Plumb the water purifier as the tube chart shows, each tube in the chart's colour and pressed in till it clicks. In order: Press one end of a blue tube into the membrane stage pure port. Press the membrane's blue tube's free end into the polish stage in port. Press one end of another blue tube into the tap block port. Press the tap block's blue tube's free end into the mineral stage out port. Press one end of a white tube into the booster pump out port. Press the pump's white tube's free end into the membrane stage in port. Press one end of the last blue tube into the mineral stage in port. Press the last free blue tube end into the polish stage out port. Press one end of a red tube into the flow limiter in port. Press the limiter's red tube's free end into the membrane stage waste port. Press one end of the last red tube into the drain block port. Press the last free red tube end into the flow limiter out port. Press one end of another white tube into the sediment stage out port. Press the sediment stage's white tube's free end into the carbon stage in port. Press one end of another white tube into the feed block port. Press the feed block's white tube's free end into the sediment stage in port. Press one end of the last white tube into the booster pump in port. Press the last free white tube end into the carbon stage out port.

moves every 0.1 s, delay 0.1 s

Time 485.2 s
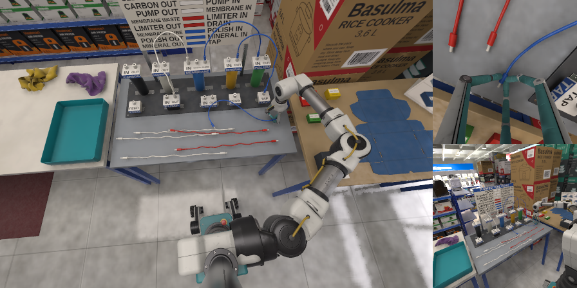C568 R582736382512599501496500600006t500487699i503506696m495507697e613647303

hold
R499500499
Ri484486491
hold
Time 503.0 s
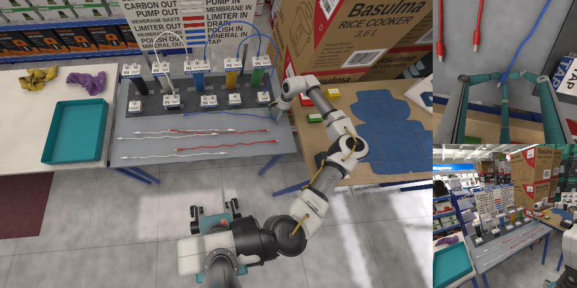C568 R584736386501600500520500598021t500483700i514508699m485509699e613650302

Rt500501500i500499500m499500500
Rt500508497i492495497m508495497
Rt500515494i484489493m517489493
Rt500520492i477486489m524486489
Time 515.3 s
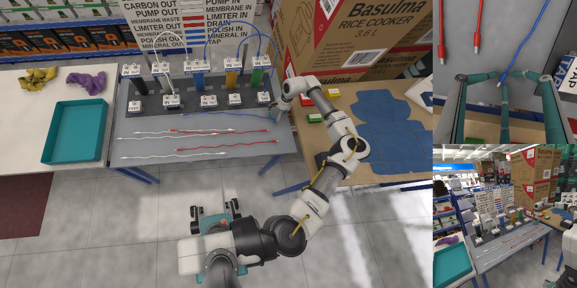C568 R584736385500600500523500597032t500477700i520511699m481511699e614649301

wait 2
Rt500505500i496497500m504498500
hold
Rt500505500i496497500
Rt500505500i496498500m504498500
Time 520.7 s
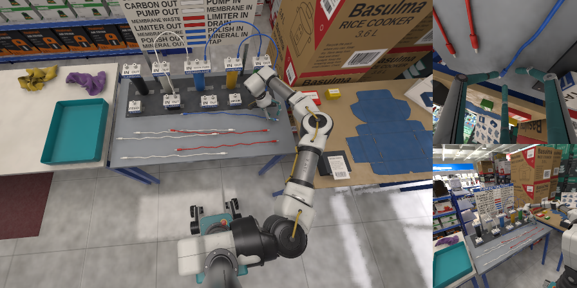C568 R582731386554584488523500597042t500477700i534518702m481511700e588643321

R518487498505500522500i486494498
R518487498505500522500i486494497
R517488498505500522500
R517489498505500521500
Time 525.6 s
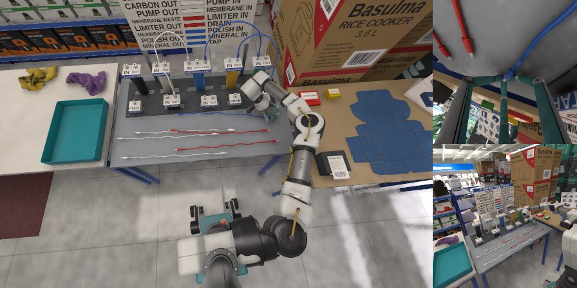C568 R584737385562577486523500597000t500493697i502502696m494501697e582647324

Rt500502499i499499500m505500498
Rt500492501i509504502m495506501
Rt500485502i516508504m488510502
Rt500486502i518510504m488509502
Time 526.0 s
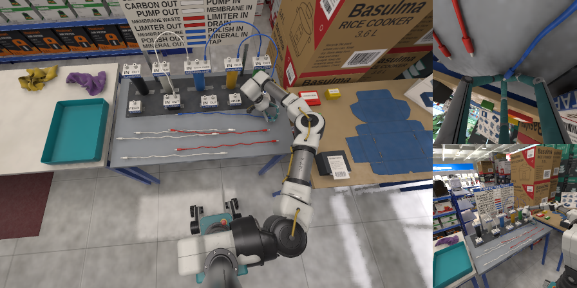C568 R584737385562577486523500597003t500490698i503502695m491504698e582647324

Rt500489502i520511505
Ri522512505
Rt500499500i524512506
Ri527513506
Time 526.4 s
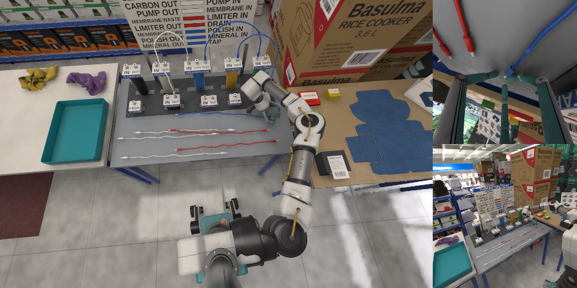C568 R584736385563577486523500597023t500476700i507506695m481511699e582647324

Ri528513506
Rt500501500i530514507
R499503500499500500500i532514507
Ri534515507
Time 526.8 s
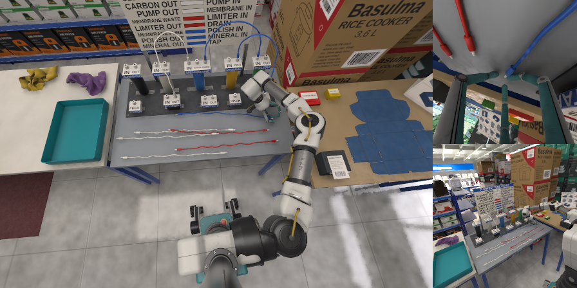C568 R584736385563577486523499597024t500477700i509507696m481511699e582647324

Ri536515507
R498503500500500500500i538516507
R492495502500500501500i539516507
R488486503501500503500i541517507
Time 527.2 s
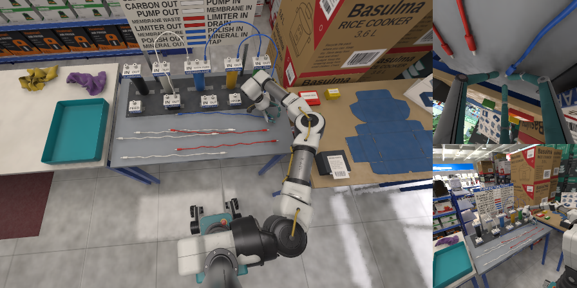C568 R584735385563577485523500597026t500478700i511509697m481511699e582647325

R493483502502500509500i540516505
R504485499503500515500i534511503
R513487497504500520500i526507502
R518489496504500522500i516503501
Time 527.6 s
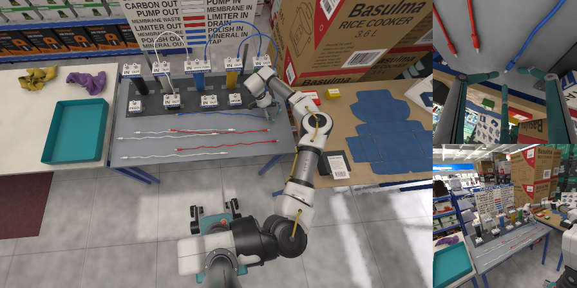C568 R583731386554583488523499597045t500478700i538520702m481511699e586644322

R518488497504500522500i506501501
R519487496505500522500i495497500
R519486496505500522500i477491498
R519487496505500522500i475491496
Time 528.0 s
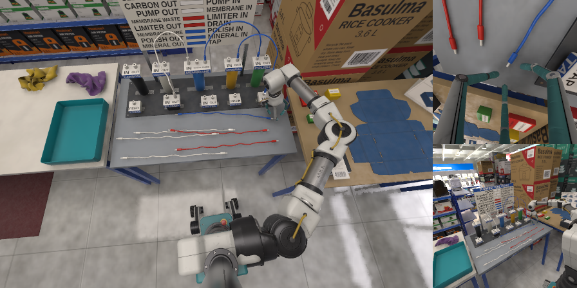C568 R587728385532595492523500597049t500478700i544520703m481511699e601642313

R518489496505500521500i481493497
R517490496505501519500i491497498
R514491497504501516500
R510493498503500512500
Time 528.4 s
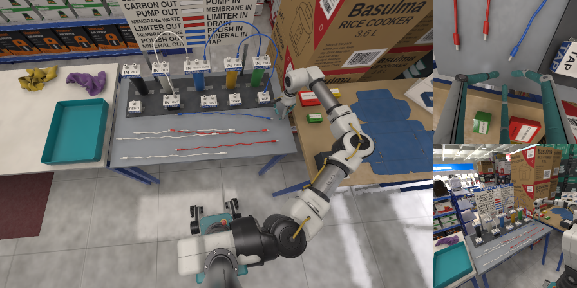C568 R591726384509600498523500597032t500478700i521512700m481511699e613644302

R505495498
hold
R500498498
hold
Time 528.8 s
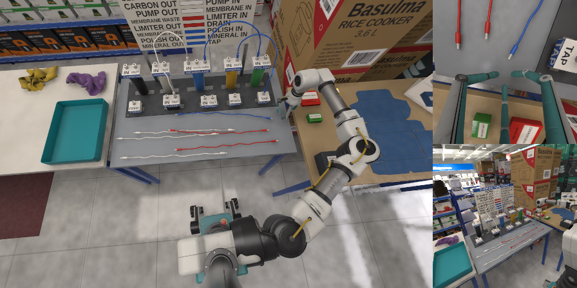C568 R592724384501600499523500597032t500478700i520512699m481511699e617645298

hold
hold
R484505501
R469512503500499500500
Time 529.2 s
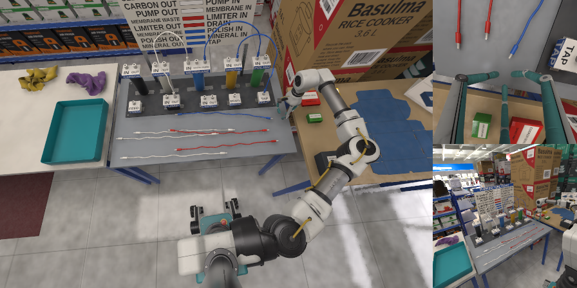C568 R592724384501600499523500597032t500478700i520512699m481511699e617645298

R455519505
R451522506501498501500
R463524504
R477524501
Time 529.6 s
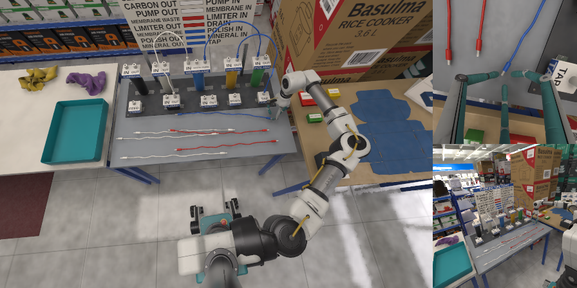C568 R579731386500600499522500598032t500478700i520512699m481511699e613647303

R490518500
R496509499500500500500
R499502499
Rm500501500
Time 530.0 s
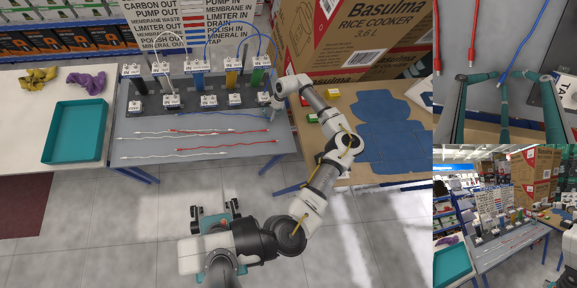C568 R575736387500600500521500598032t500478700i520512699m481511699e610649305

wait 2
Rt500505500i496497500m504498500
hold
Rt500505500
Rt500505500i496498500m504498500
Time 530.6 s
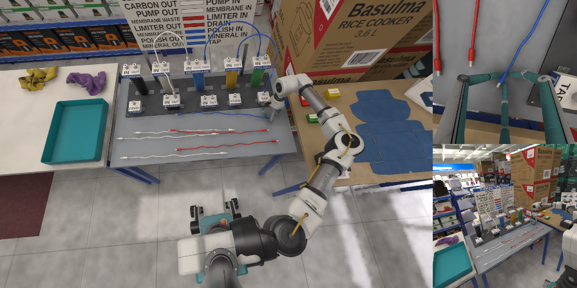C568 R575736387500600500521500598024t500482700i516509699m484509699e610650305

Rt500505500i496498500
Rt500505500i496498500m504498500
Rt500501500i496498500m504497500
Rt500504499i496497499m503497499
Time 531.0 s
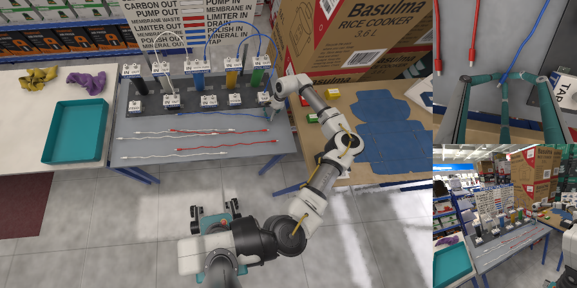C568 R575736387500600500521500598017t500485700i513508700m487508699e610650306

Rt500512496i488492495m511493495
Rt500519492i480487490m519489491
R499500499499500496500t500521492i478486490m519488491e494496505
R496501499498500489500t500521492i487486493m513486493
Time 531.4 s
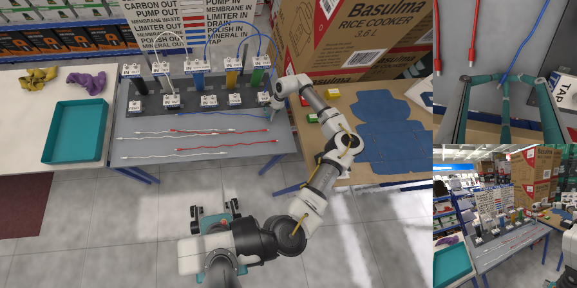C568 R575737387500600500521500598007t500487698i505507697m495507697e610650305

R494501500496500482500t500519493i488484493m512485493
R493501501496500477500i489483493m512484493
R493502501495500476500
R493502500495500475500i490483494m512484493
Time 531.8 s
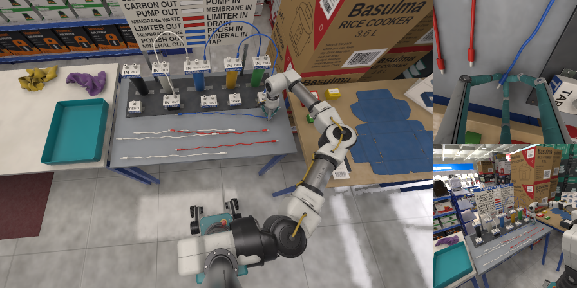C568 R575736387519598495521501598007t500487698i504507696m495506697e604646311

R494503500495500475500
R494504500496500475500i492482494m511484493
R495504500496500475500
R495504500496500476500
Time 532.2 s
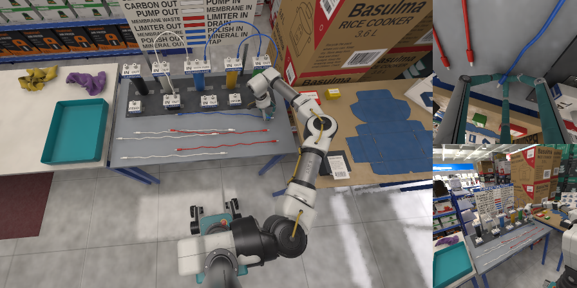C568 R575736387545589490521500598006t500486698i504506696m494506697e590645320

R496504499496500480500t500520493i494482495m510484494
R498503499498500487500
hold
Ri496482496m509484494
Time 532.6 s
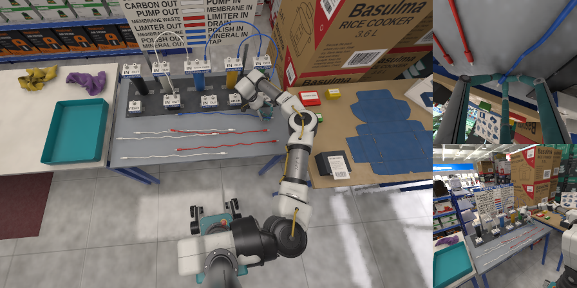C568 R576736387562577486521500598006t500486699i503505696m494505697e577647326

hold
Rt500521492i498482496
Rt500520493i500485497m506485495
Rt500517495i503489499m503488497
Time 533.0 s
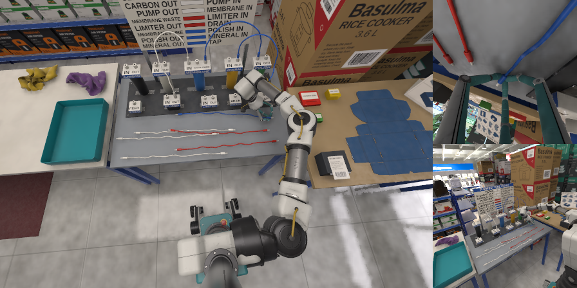C568 R576736387562577487521500598006t500485699i503505696m494504697e576647326

Rt500514496i504491500m501491498
Rt500513497i505493501m500492499
Rt500512497i506494501m499494499
Rt500511497i506495501
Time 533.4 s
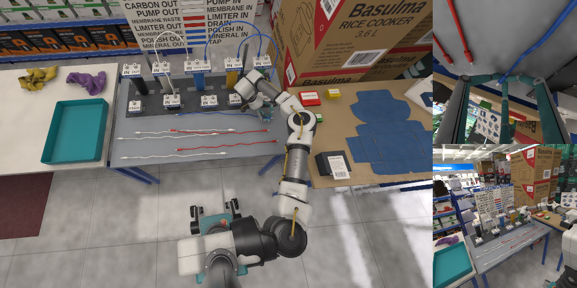C568 R576736387562577487521500598007t500485699i503505697m493505698e576647326

Rt500510497i506496501m499495499
Rt500509497
Ri507496501m499495499
Rm499495500
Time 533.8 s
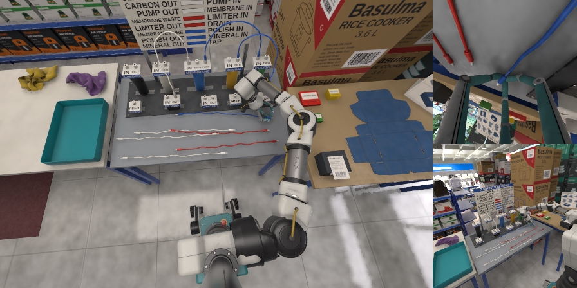C568 R576736387563577487521500598008t500485699i504505697m492505698e576647326

Rt500508498i507497502
Rt500517495i502491500m506490497
R500500498t500525490i492484494m517483490
R500492498501500500500t500530487i486480490m523480486
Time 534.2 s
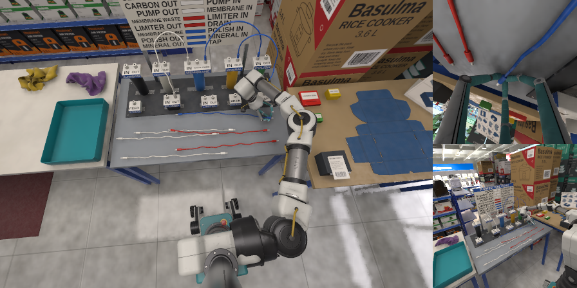C568 R576736387563577487521500598007t500486699i504505697m493505698e576647326

R501477498504501501500i486479491m521480487
R502458497508503501500t499528489i487480491
R505442493512504502500m519480488
R512436488515506503500t499521492i497485496m510484493
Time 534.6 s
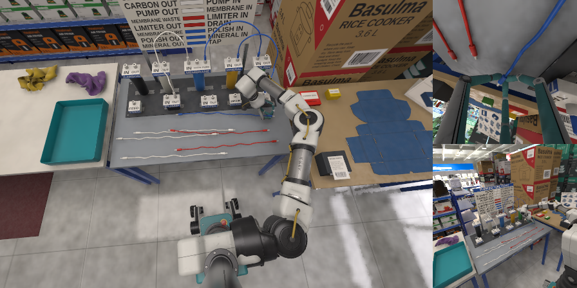C568 R576729386562578490523495597005t500486699i503504696m494505697e579643324

R521435482517507504500t499520492i498485497m509485494
R522448481515506504500t499521492i499485497
R515467485t499523491m508485494
R506486493504502501500
